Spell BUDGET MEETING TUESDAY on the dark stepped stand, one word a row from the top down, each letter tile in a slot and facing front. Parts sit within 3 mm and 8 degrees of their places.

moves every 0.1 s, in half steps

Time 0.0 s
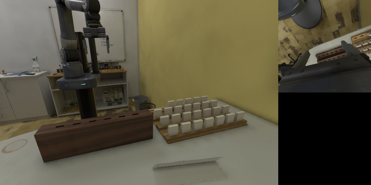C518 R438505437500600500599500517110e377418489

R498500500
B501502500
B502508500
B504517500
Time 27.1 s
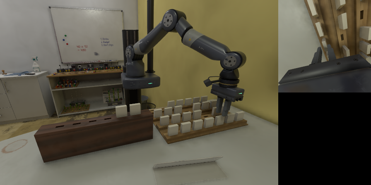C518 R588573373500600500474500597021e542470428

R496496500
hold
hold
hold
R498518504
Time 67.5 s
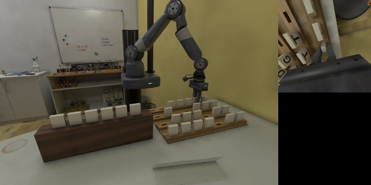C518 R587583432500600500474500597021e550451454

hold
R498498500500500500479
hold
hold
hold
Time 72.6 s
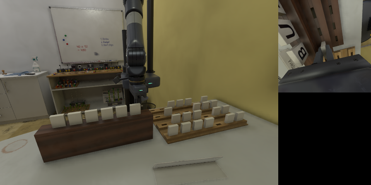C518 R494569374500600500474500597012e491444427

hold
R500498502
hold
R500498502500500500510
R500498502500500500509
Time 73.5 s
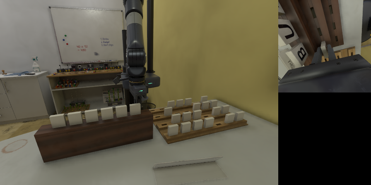C518 R494568374500600500474500597021e491444427

R504452502
R526448506
R551458511
R579480517
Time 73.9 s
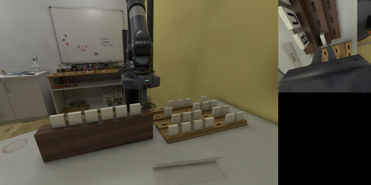C518 R502558376500600500474500597021e494438433

R597504520
R605516519
R608518521
R608518521
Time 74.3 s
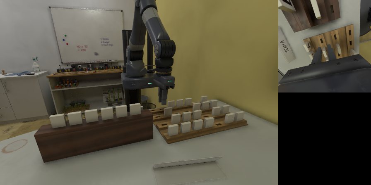C518 R525562380500600500474500597021e506440434

R608518521
R603518519
R606518521
R606518521
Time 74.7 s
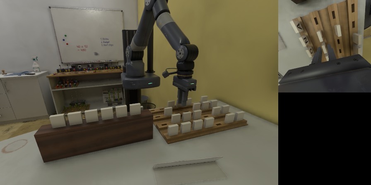C518 R549566384500600500474500597021e520444434

R601518519
R587524516
R565526514
R537522510
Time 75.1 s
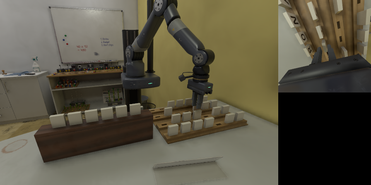C518 R567571388500600500474500597021e531451434

R514516505
R502508502
hold
R498498500
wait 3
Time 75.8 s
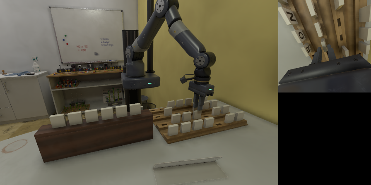C518 R568573388500600500474500597021e533453434

hold
R496498500
hold
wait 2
R498518500
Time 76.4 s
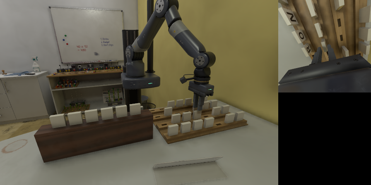C518 R568574388500600500474500597021e533453434

R498536500
R498542500
R498536500
R498520502
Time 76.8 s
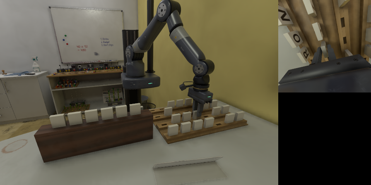C518 R568582387500600500474500597021e535458430

R498504502
hold
hold
R498498500500500500479
hold
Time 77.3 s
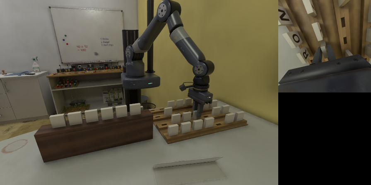C518 R568582387500600500474500597015e535459430

hold
hold
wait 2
R498486502
R498462502
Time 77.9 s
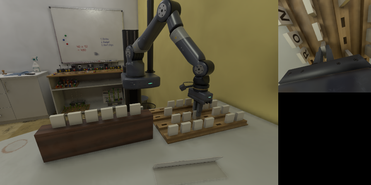C518 R568582387500600500474500597012e535458431

R490434501
R476410498
R453408493
R429420487
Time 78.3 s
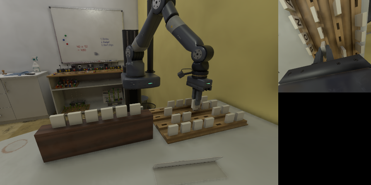C518 R563564386500600500474500597012e527446436

R413440484
R401454482
R395468483
R391476481
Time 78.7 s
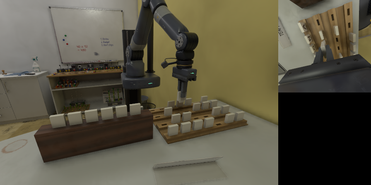C518 R542554383500600500474500597012e514438439

R390482479
R390488479
R393490481
R393490481
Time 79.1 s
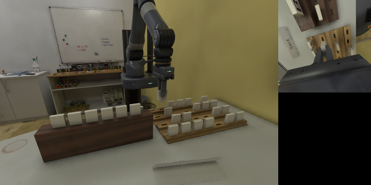C518 R518551378500600500474500597012e502435438

R391490481
R388488479
R392490479
R401496482
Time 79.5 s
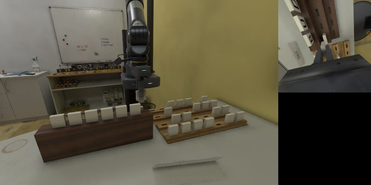C518 R494549373500600500474500597012e491435437

R419502487
R447508491
R472512496
R488512499
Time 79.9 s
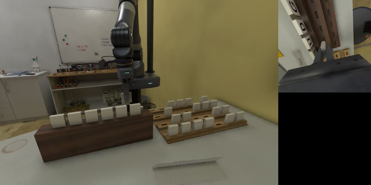C518 R481551371500600500474500597012e485437435

R498508500
hold
hold
hold
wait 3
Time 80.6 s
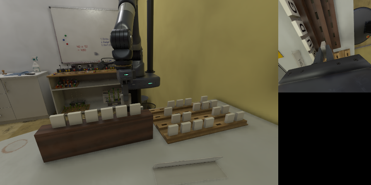C518 R481552371500600500474500597012e485437434

hold
R500524502
R498548502
R498556502
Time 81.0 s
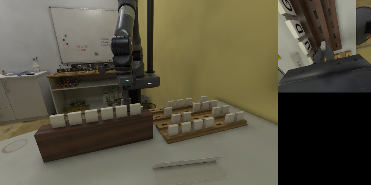C518 R481559371500600500474500597012e485440431

R498552502
R500542502
R500526502
R500518502
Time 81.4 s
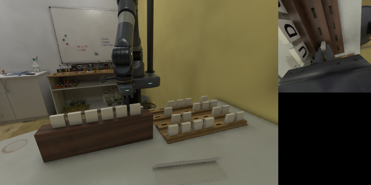C518 R481567371500600500474500597012e484444426

R500516502
R500510502
hold
hold
R500498502500500500510
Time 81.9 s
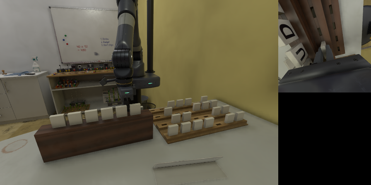C518 R481569371500600500474500597012e484446425

R500498502500500500509
hold
hold
R500486502
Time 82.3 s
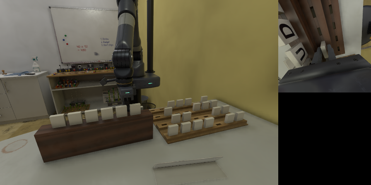C518 R481569371500600500474500597021e484446425

R500464502
R511448509
R529448520
R552462535
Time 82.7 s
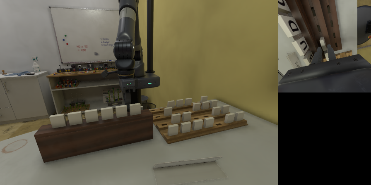C518 R484560373500600500474500597021e486440431

R575486549
R588502558
R590510558
R588510556
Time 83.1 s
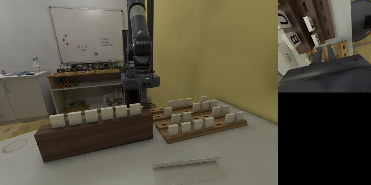C518 R502559384499600500474500597021e496435437

R588512558
R588512558
R588512558
R588512558
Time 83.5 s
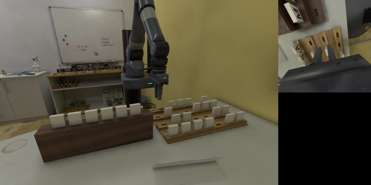C518 R522562397499600500474500597021e506433442

R588512556
R586512557
R588512556
R590512558
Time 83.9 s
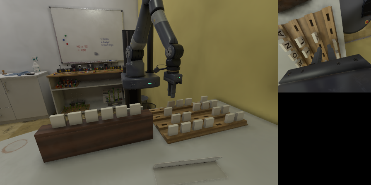C518 R542565409499600500474500597021e518434447

R588510556
R590512556
R590514556
R579516551
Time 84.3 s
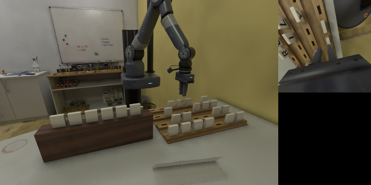C518 R562568422499600500474500597021e531437452

R561518540
R542522527
R521520513
R506512506
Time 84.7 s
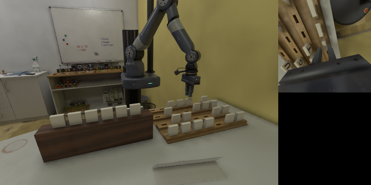C518 R573572428500600500474500597021e538441454

R500504502
hold
hold
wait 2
R496498500
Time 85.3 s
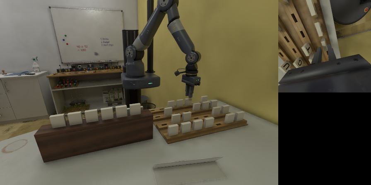C518 R573573428500600500474500597021e539441454

hold
hold
hold
R498520500
R498540498
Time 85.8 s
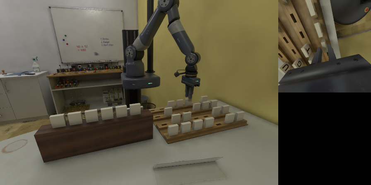C518 R573576428500600500474500597021e539442453

R498544498
R498534500
R496520502
hold
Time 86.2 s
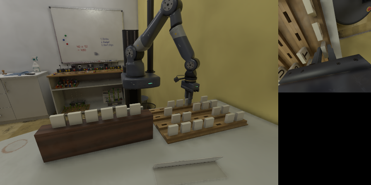C518 R572583428500600500474500597021e543447450

hold
hold
R498498500500500500479
hold
hold
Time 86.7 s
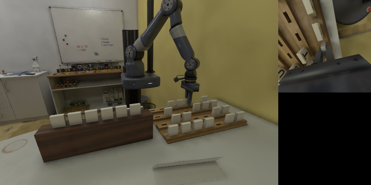C518 R572582428500600500474500597012e543447450

hold
R500486500
R500464500
R492436497
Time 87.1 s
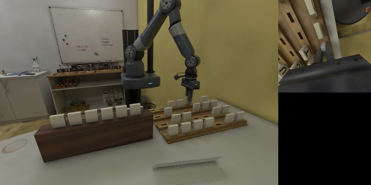C518 R572577428500600500474500597012e542445451

R479416491
R461410481
R440422468
R423440457
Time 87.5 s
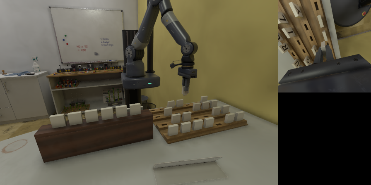C518 R562560422500600500474500597012e528433456

R417458451
R411470450
R406478448
R406486446
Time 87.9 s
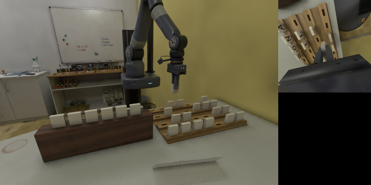C518 R543553411500600500474500597012e515429455

R406490446
R406492446
R406492446
R404494444
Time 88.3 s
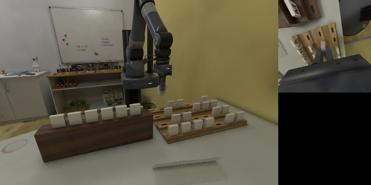C518 R522552399500600500474500597012e505428450

R406494446
R404492446
R408492446
R408494446
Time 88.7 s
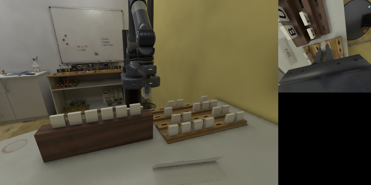C518 R501550387500600500474500597012e496430445

R406494446
R406492446
R406492446
R408496448
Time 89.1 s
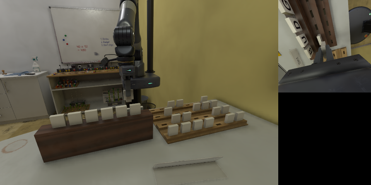C518 R481549375500600500474500597012e486434439

R419498451
R435504462
R456512477
R477514487
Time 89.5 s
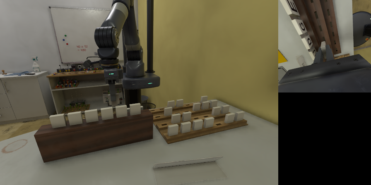C518 R468551367500600500474500597012e479439433

R490510495
R498506500
hold
hold
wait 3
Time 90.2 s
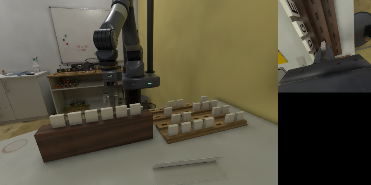C518 R467552367499600500474500597012e479440432

R502498504
hold
hold
R498498502500500498500
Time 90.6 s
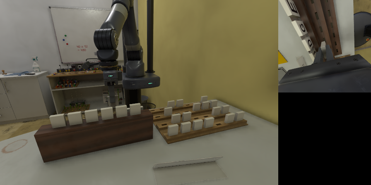C518 R468552367499600500474500597012e479440432

hold
R500504502
R500524500
R498544500
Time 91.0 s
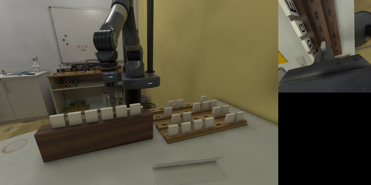C518 R468554367500600500474500597012e478441431

R496556502
R498554502
R500540502
R500524502
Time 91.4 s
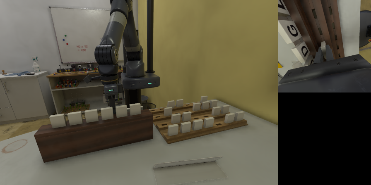C518 R467565367500600500474500597012e477446425

R500518502
R500516502
R500508502
hold
